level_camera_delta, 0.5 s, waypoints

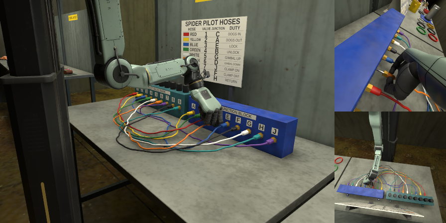R 179 362 1002, 4 97 23, 57 17 -81, 3, tips 22 40 129, 24 70 131, 8 54 76, -13 52 67. Base. Camera 415, 0 29 96, 100 0 0

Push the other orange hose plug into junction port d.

R508500506500500500497t500507498i502490494m500500500r500500500 B500500500
